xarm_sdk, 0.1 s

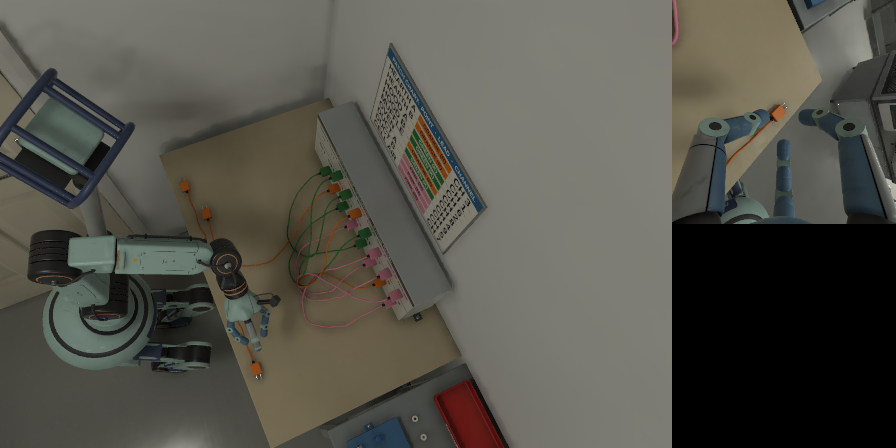R 409 -145 111, 26 -65 -71, -69 -64 34, 39, tips 0 -28 146, 24 14 147, -24 14 146. Base. Camera 496 -347 1478, 9 35 -93, 100 -4 8
arm.set_servo_cartesian([408.7, -145.4, 110.7, 154.3, -38.0, -30.3])
arm.set_gripper_position(235)
arm.move_thumb(0.0, -27.6, 146.3)
arm.move_index(23.8, 13.9, 146.5)
arm.move_middle(-24.1, 13.6, 146.5)
base.move(0.0, 0.0, 0.0)

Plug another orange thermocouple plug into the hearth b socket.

arm.set_servo_cartesian([399.1, -169.6, 73.4, 154.1, -37.6, -34.2])
arm.move_thumb(0.0, -28.5, 145.6)
arm.move_index(23.6, 13.4, 146.0)
arm.move_middle(-24.1, 13.5, 146.5)
